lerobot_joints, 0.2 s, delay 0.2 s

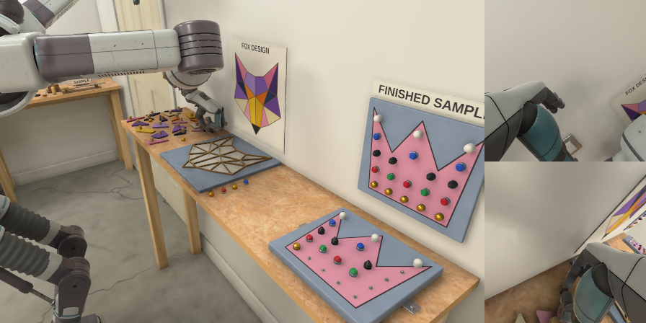R joints 121 17 -110 104 64 -100 142, 690 10 846, 0 0 -100, 59 -81 0, 0, tips 24 43 134, 27 70 136, 9 54 88. L joints 149 46 -72 133 73 -102 80, 561 93 1345, 36 3 -93, -93 1 -36, 119, tips 22 14 152, 30 -130 154, 6 -130 154. Torso joints 410. Base. Camera 249 -1147 1346, 39 80 -46, 89 -45 -3
{"right_j1.pos": 121.4, "right_j2.pos": 17.4, "right_j3.pos": -109.8, "right_j4.pos": 103.8, "right_j5.pos": 64.4, "right_j6.pos": -100.4, "right_j7.pos": 142.4, "right_grip.pos": 0, "right_thumb_x.pos": 23.6, "right_thumb_y.pos": 42.6, "right_thumb_z.pos": 133.8, "right_index_x.pos": 27.1, "right_index_y.pos": 70.1, "right_index_z.pos": 135.8, "right_middle_x.pos": 9.0, "right_middle_y.pos": 54.4, "right_middle_z.pos": 87.5, "left_j1.pos": 148.6, "left_j2.pos": 46.4, "left_j3.pos": -72.0, "left_j4.pos": 132.9, "left_j5.pos": 73.0, "left_j6.pos": -101.8, "left_j7.pos": 80.3, "left_grip.pos": 100, "left_thumb_x.pos": 21.5, "left_thumb_y.pos": 13.5, "left_thumb_z.pos": 151.9, "left_index_x.pos": 29.9, "left_index_y.pos": -129.7, "left_index_z.pos": 153.6, "left_middle_x.pos": 5.8, "left_middle_y.pos": -130.2, "left_middle_z.pos": 154.5, "t1.pos": 409.5, "forward.pos": 0.0, "left.pos": 0.0, "turn_left.pos": 0.0}

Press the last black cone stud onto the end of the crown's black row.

{"right_j1.pos": 124.8, "right_j2.pos": 22.6, "right_j3.pos": -109.2, "right_j4.pos": 108.3, "right_j5.pos": 65.5, "right_j6.pos": -100.8, "right_j7.pos": 139.9, "right_grip.pos": 0, "right_thumb_x.pos": 24.6, "right_thumb_y.pos": 51.6, "right_thumb_z.pos": 129.7, "right_index_x.pos": 28.6, "right_index_y.pos": 62.7, "right_index_z.pos": 131.8, "right_middle_x.pos": 9.0, "right_middle_y.pos": 54.9, "right_middle_z.pos": 83.3, "left_j1.pos": 148.7, "left_j2.pos": 46.3, "left_j3.pos": -72.0, "left_j4.pos": 132.8, "left_j5.pos": 73.0, "left_j6.pos": -101.9, "left_j7.pos": 80.4, "left_grip.pos": 100, "left_thumb_x.pos": 21.5, "left_thumb_y.pos": 13.5, "left_thumb_z.pos": 151.9, "left_index_x.pos": 29.9, "left_index_y.pos": -129.7, "left_index_z.pos": 153.6, "left_middle_x.pos": 5.8, "left_middle_y.pos": -130.2, "left_middle_z.pos": 154.5, "t1.pos": 409.2, "forward.pos": 0.0, "left.pos": 0.0, "turn_left.pos": 0.0}
